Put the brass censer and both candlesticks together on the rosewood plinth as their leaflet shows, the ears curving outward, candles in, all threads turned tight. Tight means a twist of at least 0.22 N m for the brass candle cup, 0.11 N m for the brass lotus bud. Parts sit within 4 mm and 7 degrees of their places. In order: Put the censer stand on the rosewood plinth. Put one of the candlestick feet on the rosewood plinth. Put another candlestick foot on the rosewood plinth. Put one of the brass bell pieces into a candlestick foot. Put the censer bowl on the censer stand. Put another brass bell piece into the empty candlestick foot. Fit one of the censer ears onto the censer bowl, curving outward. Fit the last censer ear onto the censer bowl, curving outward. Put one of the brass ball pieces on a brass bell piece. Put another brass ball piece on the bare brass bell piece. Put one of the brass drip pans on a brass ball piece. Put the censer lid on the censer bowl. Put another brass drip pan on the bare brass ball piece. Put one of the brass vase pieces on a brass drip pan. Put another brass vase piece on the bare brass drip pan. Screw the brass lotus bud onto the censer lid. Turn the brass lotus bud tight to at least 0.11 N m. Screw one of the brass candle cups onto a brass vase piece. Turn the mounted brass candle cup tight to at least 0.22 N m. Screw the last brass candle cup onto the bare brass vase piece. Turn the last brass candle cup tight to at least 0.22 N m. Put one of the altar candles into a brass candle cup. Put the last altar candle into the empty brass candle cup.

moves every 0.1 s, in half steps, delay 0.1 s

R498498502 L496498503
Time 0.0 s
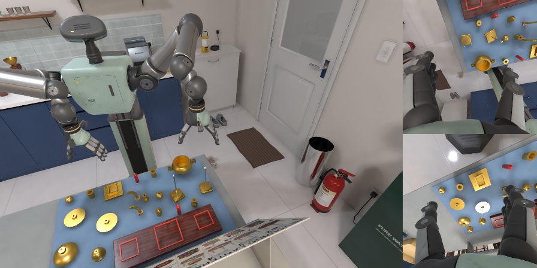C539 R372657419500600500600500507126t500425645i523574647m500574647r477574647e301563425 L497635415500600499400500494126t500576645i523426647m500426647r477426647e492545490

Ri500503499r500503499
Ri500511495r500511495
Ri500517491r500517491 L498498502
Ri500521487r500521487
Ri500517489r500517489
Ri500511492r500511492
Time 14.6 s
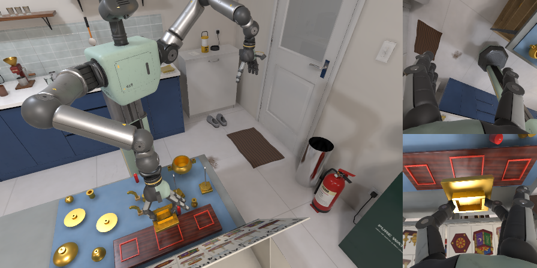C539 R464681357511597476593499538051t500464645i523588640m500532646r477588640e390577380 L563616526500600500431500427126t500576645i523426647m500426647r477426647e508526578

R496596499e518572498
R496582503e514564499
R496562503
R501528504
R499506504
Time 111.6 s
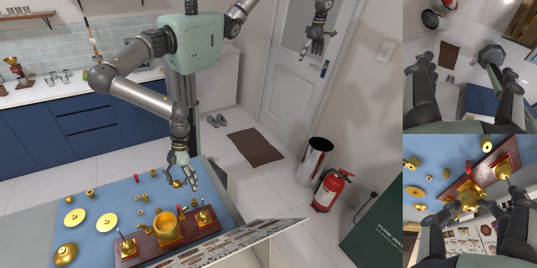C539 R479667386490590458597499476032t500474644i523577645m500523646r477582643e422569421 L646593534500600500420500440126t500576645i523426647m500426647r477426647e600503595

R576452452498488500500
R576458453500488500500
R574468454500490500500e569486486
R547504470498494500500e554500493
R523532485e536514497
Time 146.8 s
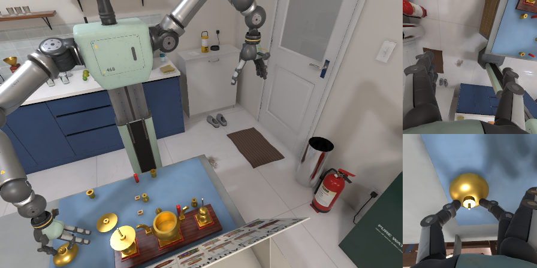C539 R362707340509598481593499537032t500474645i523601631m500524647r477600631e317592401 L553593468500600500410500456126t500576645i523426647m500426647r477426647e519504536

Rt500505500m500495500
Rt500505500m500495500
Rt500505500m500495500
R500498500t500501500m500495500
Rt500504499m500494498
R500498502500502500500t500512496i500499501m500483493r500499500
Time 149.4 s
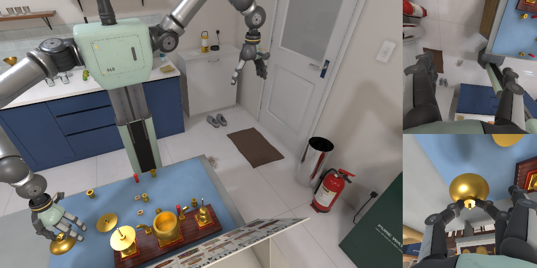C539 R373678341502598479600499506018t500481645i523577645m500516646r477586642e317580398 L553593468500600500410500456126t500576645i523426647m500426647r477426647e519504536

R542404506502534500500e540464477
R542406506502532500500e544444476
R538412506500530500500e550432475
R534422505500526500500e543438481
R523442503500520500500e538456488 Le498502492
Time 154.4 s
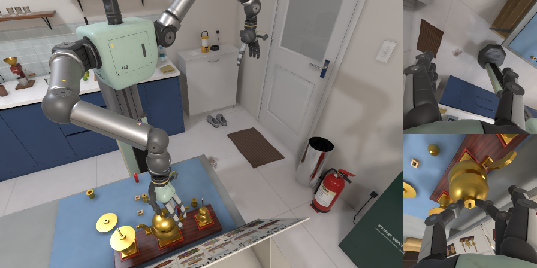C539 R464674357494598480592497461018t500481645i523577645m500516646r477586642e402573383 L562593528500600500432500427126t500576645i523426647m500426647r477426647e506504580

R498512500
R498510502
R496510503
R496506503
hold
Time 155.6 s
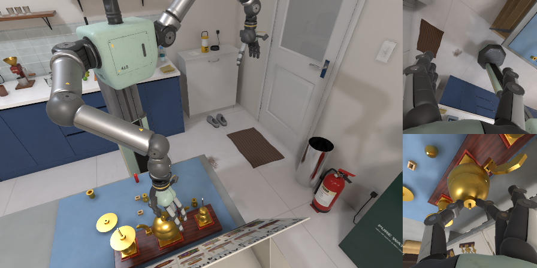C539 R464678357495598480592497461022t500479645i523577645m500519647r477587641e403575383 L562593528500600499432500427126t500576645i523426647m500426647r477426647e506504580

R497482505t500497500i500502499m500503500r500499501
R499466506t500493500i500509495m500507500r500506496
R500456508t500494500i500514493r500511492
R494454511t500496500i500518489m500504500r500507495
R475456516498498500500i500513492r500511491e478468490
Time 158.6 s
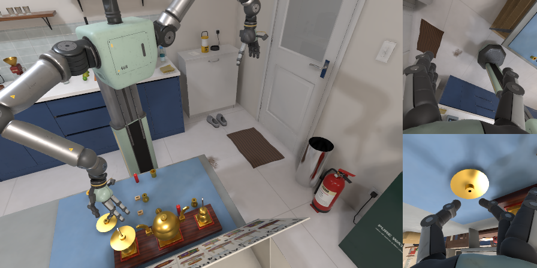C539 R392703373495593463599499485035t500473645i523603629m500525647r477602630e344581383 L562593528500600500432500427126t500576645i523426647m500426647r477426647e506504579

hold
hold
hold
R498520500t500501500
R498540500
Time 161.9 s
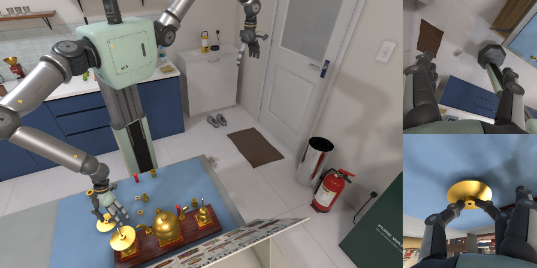C539 R393712373496593463599499488017t500482644i523585642m500516646r477585643e347585383 L562593528500600500432500427126t500576645i523426647m500426647r477426647e506504579

R498482500t500512496i500499500m500480492r500503498
R500464500t500508498m500486495
R502444502t500508497i500498501e485472499
R509422502500496500500i500497501
R525414501500490502500t500511496m500483493r500503498
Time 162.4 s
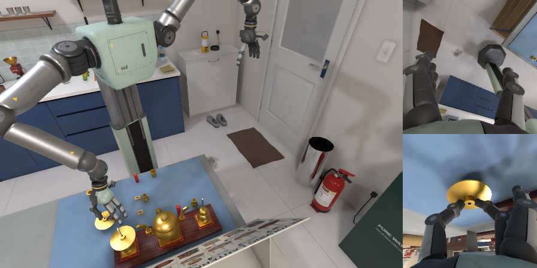C539 R393705373497593463599499488017t500481645i523583643m500516647r477586642e344582383 L562593528500600500432500427126t500576645i523426647m500426647r477426647e506504579

R549418500498482500500t500513495i500498501m500480491
R574432501498476500500t500515494i500498501m500477489
R590446500500470500500t500517493m500474487
R596458500500468502500t500519492m500472486e563488479
R596462500500466502500t500519491m500471484e565486480
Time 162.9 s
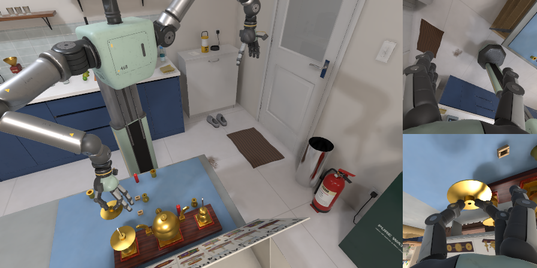C539 R411685373504593463600499510016t500482644i523579645m500515646r477586642e349575380 L562593528500600500432500427126t500576645i523426647m500426647r477426647e506504579

R596460500500466500500e562484485
R594460501500466500500i500499500
R596460500500466498500
R596460500500466498500
R596460498500466500500
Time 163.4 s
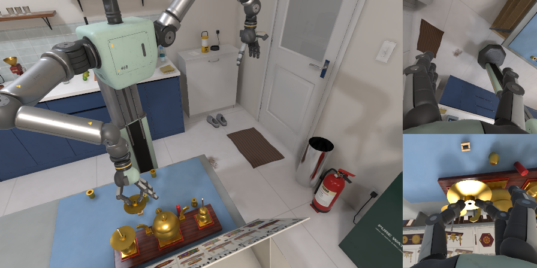C539 R437675373516593466591499540015t500483644i523577645m500516646r477586642e365571377 L562593528500600500432500427126t500576645i523426647m500426647r477426647e506504579

R598460498500466500500
R596460498500466498500e563480499
R596458498498466498500 Le503500493
R594460499498466500500e562484503
R598456500500466498500e564486505
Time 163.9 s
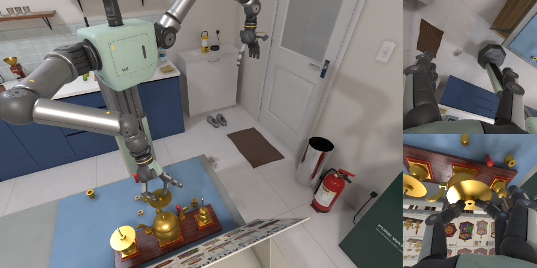C539 R464664372526592472574500567015t500483644i523577645m500516646r477586642e381566377 L562593528500600500432500427126t500576645i523426647m500426647r477426647e506503579

R592466501502468500500e564492511 Le505502495
R596458498500466500500e568488512
R596464498500466500500e571488518
R594474499500466498500e574492521
R575492499500474498500
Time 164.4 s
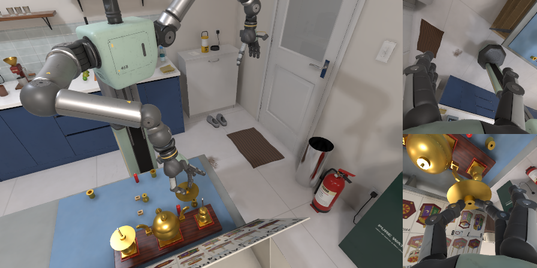C539 R491655372533593482549500587015t500483644i523577645m500516646r477586642e399563381 L562593528500600500432500427126t500576645i523426647m500426647r477426647e506504579

R539526500500486498500
R510536500500494498500
R500518498
hold
hold
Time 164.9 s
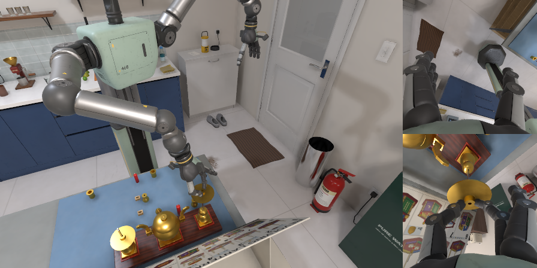C539 R500660372535592485539499592015t500483644i523577645m500516646r477586642e404566383 L562593528500600500432500427126t500576645i523426647m500426647r477426647e506504580

hold
hold
hold
R494498501
hold
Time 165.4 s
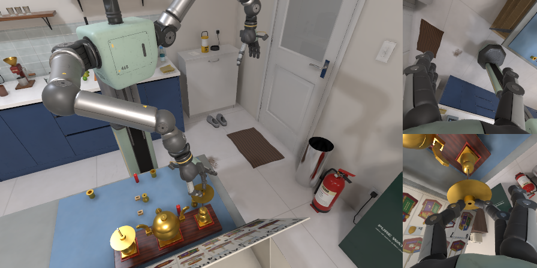C539 R500660372535592485540499592015t500483644i523577645m500516646r477586642e404566383 L562593528500600499432500427126t500576645i523426647m500426647r477426647e506504580

hold
hold
hold
R498506498502498502500
R499514496
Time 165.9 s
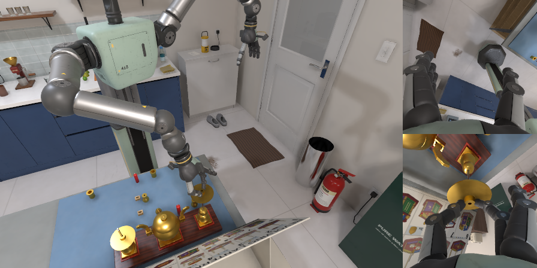C539 R500660372535593486539499592015t500483644i523577645m500516646r477586642e404566383 L562593528500600500432500427126t500576645i523426647m500426647r477426647e506504580

R498516498502500502500
R496514501
R496512501
R496510501
R496504501
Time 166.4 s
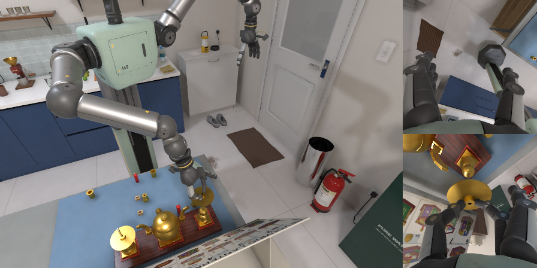C539 R500665372534593487539498592015t500483644i523577645m500516646r477586642e406569384 L562593528500600500432500427126t500576645i523426647m500426647r477426647e506504580

hold
hold
R498524500
R498552500
R496572501
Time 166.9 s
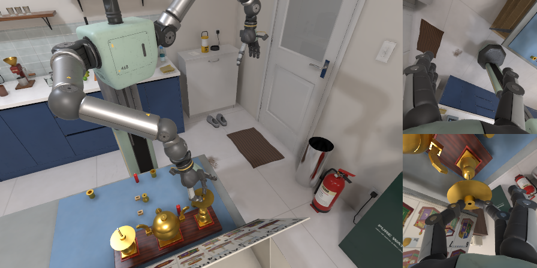C539 R500671372534593487539498592015t500483644i523577645m500515646r477586642e407572385 L562593528500600499432500427126t500576645i523426647m500426647r477426647e506504580

R496570499e521540514
R494556501500500500500
R496532501
R496516501
hold
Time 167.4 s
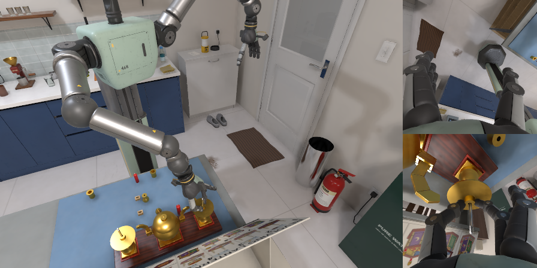C539 R500684372534593487539498592015t500483644i523577645m500516646r477586642e410579387 L562593528500600500432500427126t500576645i523426647m500426647r477426647e506504580

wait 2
Rt500514494m500477489r500502499
Rt500505498m500492497r500501500
Rt500499500m500500501
Rm500501500
Rt500499500
R496496501500502500500m500500499
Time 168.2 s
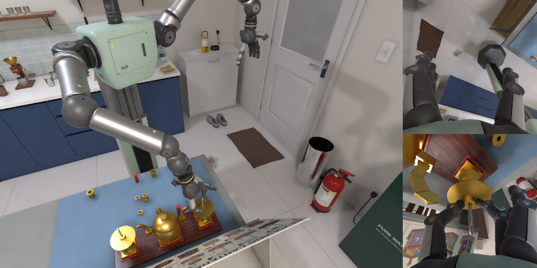C539 R500684372534593487539498592020t500481644i523577645m500518647r477586642e410579387 L562593528500600499432500427126t500576645i523426647m500426647r477426647e506504580

R491482504t500497500i500502499m500503500r500502499
R487464505t500492500i500509495m500508499r500507495
R486452511500508500500t500488500i500517491m500511500r500506496
R488452519500518500500i500517490m500510500r500510493
R485472528500528500500i500512492r500508494
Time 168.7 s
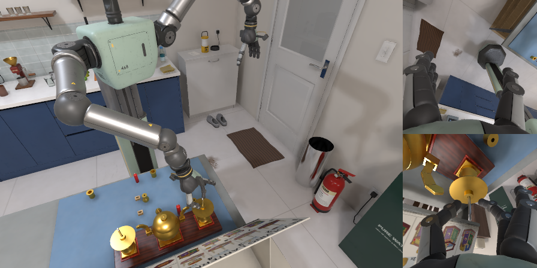C539 R498675374533593485546498589039t500471644i523592638m500527646r477593638e406575384 L562593528500600500432500427126t500576645i523426647m500426647r477426647e506504580

R485498536500536500500i500509493
R484516540498538500500i500507494r500504496
R485520538498538500500r500504496e523518514
R483522538500538500500e528518517
R482524541500538500500i500502499
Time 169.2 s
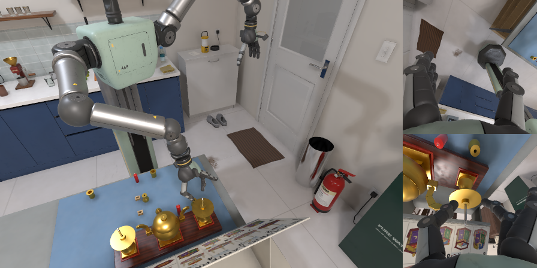C539 R494679384526593474573499568044t500468644i523601630m500530646r477596634e410578387 L562593528500600500432500427126t500576645i523426647m500426647r477426647e506504579

R482530539498538500500
R483540538498538500500
R485558534498536500500
R486574530498530500500
R490576519500520500500
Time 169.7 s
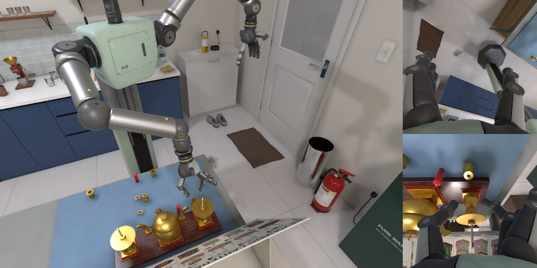C539 R490692393515593466591500540044t500468644i523603629m500530646r477596635e417590394 L562593528500600499432500427126t500576645i523426647m500426647r477426647e506504579

R493562508e517534525
R496534501
hold
hold
hold
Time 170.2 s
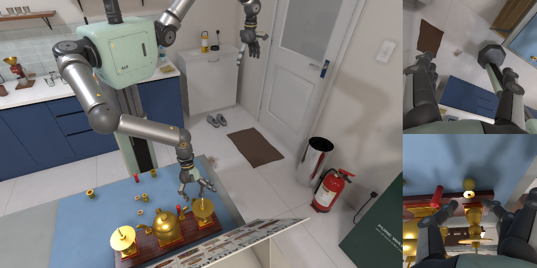C539 R490701394514593466593500537044t500468644i523603629m500530646r477596635e419594397 L562593528500600500432500427126t500576645i523426647m500426647r477426647e506504579

R498518498
R496540501
R494548501
R496546499
R498536500
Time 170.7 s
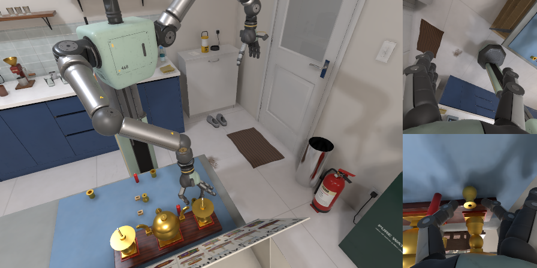C539 R490711394514593466593500537045t500468644i523603629m500530646r477596635e420600401 L562593528500600499432500427126t500576645i523426647m500426647r477426647e506504579

R498524500
R496512501
hold
R498498500
hold
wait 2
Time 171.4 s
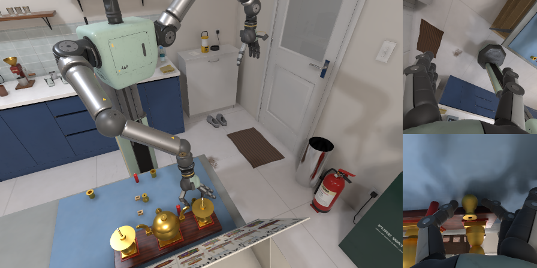C539 R490714394514593466593500537045t500468644i523603629m500530646r477596635e420602402 L562593528500600499432500427126t500576645i523426647m500426647r477426647e506504579

Rt500502500m500497500r500506495
Rt500504500m500495500
hold
Rt500504500m500495500r500503497
Rt500504500m500495500
Rt500504500m500495500
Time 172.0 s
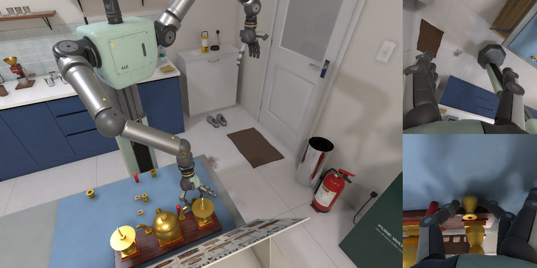C539 R490714394514593466593500537035t500472644i523603629m500524646r477601630e420602402 L562593528500600500432500427126t500576645i523426647m500426647r477426647e506504579

Rt500504500m500495500
Rt500504501m500501500
Rt500501500m500496499
R498498500500498498500t500507498i500497502m500486495r500501499
R498498500t500513495i500494505m500477491r500497502
Rt500515494i500494505m500476490r500494504
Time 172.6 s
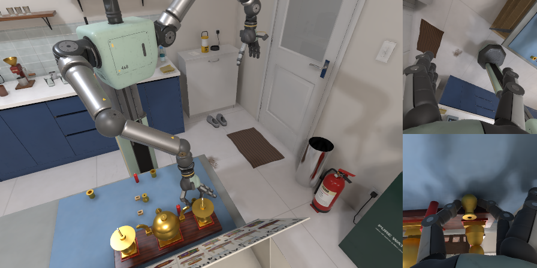C539 R490714394515593466593499538028t500475645i523600631m500520646r477598634e420602402 L562593528500600499432500427126t500576645i523426647m500426647r477426647e506504579

R496494501t500516495i500494505r500494504
R498488500i500494505m500477491r500497502
R498474498i500493505r500499500
R496460499t500515495i500493505r500501499
R496442501e500466482
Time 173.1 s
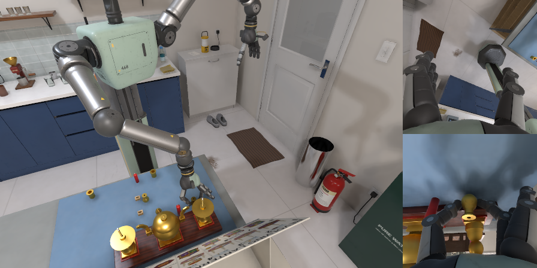C539 R490709394515593466593499538027t500476644i523591639m500520646r477586642e419599400 L562593528500600500432500427126t500576645i523426647m500426647r477426647e506504579

R498424500i500495503r500503498
R499410496500498500500
R502406491500494502500
R506406480500488502500i500497501
R510408471500480500500
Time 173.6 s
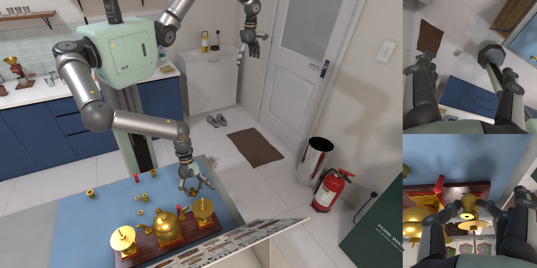C539 R490689393516593466591499541026t500476644i523585642m500519646r477585642e417589394 L562593528500600499432500427126t500576645i523426647m500426647r477426647e506504579

R514412458500472500500i500497502e483440475
R518416451500468500500i500495502e481442477
R520420449500468500500e482446481
R520422449500466500500i500498501
R520428447500466500500i500498501
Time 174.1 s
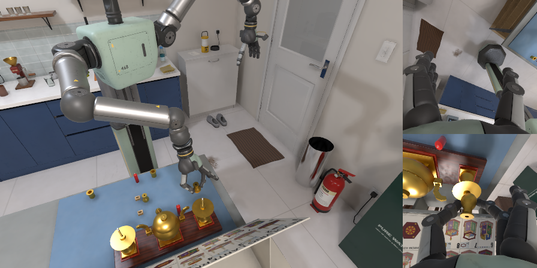C539 R496667381525593472577499564026t500476644i523579645m500519646r477585642e411574387 L562593528500600500432500427126t500576645i523426647m500426647r477426647e506504579

R519446453500470500500
R511486467500480500500
R505524483500490500500
R499526494
R498510500498498498500
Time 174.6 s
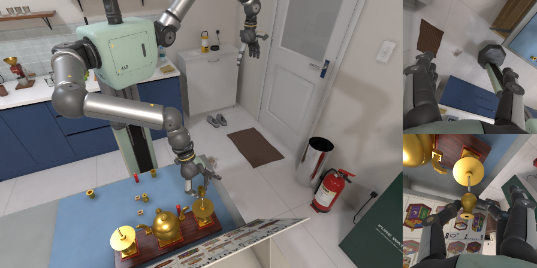C539 R500662372529593477562500578026t500476644i523578645m500519646r477585642e408569385 L562593528500600500432500427126t500576645i523426647m500426647r477426647e506504579

hold
hold
R496496501
hold
R498498500498502502500
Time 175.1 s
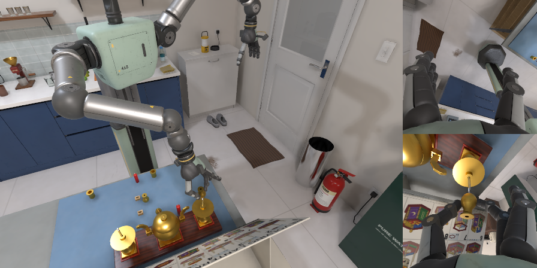C539 R500662372530592476562500578026t500476644i523578645m500519646r477586642e408570385 L562593528500600499432500427126t500576645i523426647m500426647r477426647e506504580

R500498502493504508500
R501496504490506510500
R503494504488506511500
R500496502491504508500
hold
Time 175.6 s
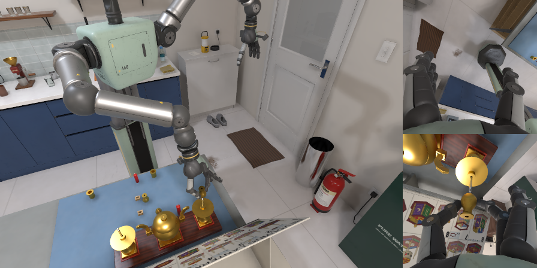C539 R501662373522592468565511575026t500476644i523578645m500519646r477586642e416569389 L563593528500600500432500427126t500576645i523426647m500426647r477426647e506504579

hold
Rt500516494m500479492
hold
hold
R498506502
